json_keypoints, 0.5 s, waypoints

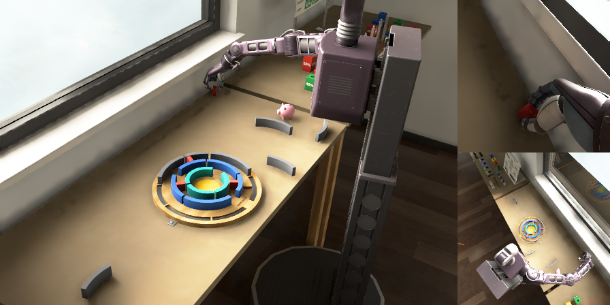R 580 -426 830, 1 0 -100, 97 24 1, 28, tips 12 19 105, 20 60 105, 5 59 106, -8 34 56, -18 32 50. Base. Camera -19 1441 1847, 22 -79 -56, -96 -29 3
{"arm": {"points": [579.8, -426.1, 949.6, 557.1, -431.4, 829.5, 603.8, -419.9, 829.8], "thumb": [12.3, 18.9, 104.8], "index": [19.7, 59.8, 105.4], "middle": [5.4, 59.5, 105.6], "ring": [-8.3, 33.7, 55.5], "little": [-17.9, 32.3, 49.5]}, "base": [0.0, 0.0, 0.000]}

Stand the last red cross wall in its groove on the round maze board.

{"arm": {"points": [580.7, -426.4, 949.6, 564.8, -430.9, 829.7, 595.9, -423.2, 829.6], "thumb": [12.4, 28.4, 104.9], "index": [19.8, 52.4, 105.4], "middle": [5.4, 50.7, 105.7], "ring": [-8.3, 33.8, 55.5], "little": [-17.7, 32.4, 49.6]}, "base": [0.1, 0.2, 0.000]}
